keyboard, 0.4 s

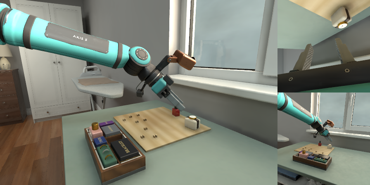R 146 172 528, 70 71 -12, 17 0 98, 51. Camera 297, -1 23 97, 100 3 0

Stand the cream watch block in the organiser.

> d45 f31 w36 e9 j1
